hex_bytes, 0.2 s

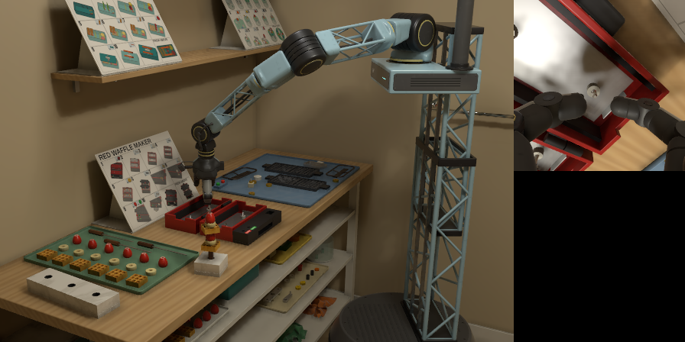R -188 763 2128, -3 99 14, -15 -14 98, 24, tips 0 -25 158, 30 120 161, 0 22 160, -30 118 163. Camera 825, 0 29 96, 100 0 0

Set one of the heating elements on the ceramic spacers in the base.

80182770C800800800D688008008008008097F48008008008008147E2
